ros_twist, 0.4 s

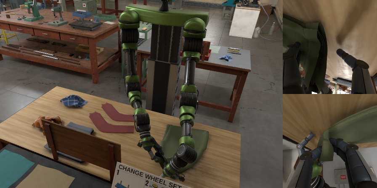R 624 216 880, 2 65 -76, -100 5 1, 0, tips 0 -8 146, 12 6 147, -12 7 148. L 674 263 829, -35 -31 -88, 89 -40 -22, 89, tips 0 26 145, 12 -80 144, -12 -80 144. Base. Camera 1465 406 1832, -79 -30 -53, -37 93 3

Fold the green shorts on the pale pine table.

right_twist: {linear: {x: -0.001, y: -0.004, z: 0.004}, angular: {x: 0.00, y: 0.00, z: 0.00}}
right_gripper: {position: 0.000}
right_thumb: {thumb_x: 0.000, thumb_y: 0.000, thumb_z: 0.000}
right_index: {index_x: 0.000, index_y: 0.000, index_z: 0.000}
right_middle: {middle_x: 0.000, middle_y: 0.000, middle_z: 0.000}
left_twist: {linear: {x: -0.015, y: -0.034, z: -0.004}, angular: {x: 0.01, y: -0.01, z: -0.22}}
left_gripper: {position: 0.089}
left_thumb: {thumb_x: 0.000, thumb_y: 0.000, thumb_z: 0.000}
left_index: {index_x: 0.000, index_y: 0.000, index_z: 0.000}
left_middle: {middle_x: 0.000, middle_y: 0.000, middle_z: 0.000}
cmd_vel: {linear: {x: 0.000, y: 0.000}, angular: {z: 0.000}}
